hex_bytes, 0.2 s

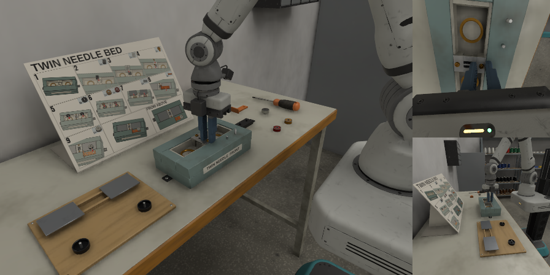R -9 355 637, 0 100 0, 83 0 -56, 15. Base. Camera 1229, -2 49 87, 100 4 0

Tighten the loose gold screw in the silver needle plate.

80080080080480029ADE2800800800
